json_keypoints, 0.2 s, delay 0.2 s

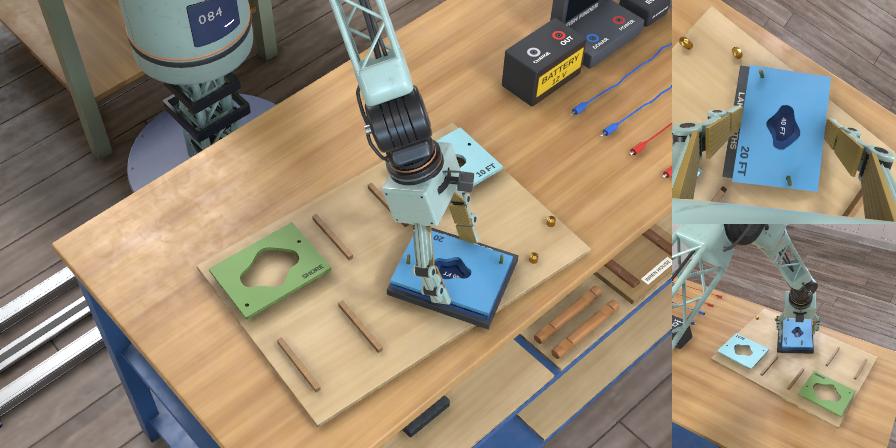R 981 -68 63, 28 14 -95, 45 -89 0, 130. Camera 1712 -822 1500, -51 36 -78, 62 78 -5
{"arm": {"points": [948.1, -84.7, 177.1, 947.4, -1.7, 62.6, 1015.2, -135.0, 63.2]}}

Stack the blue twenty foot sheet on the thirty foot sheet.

{"arm": {"points": [947.1, -84.8, 171.3, 948.5, -5.8, 56.7, 1012.3, -131.3, 57.5]}}
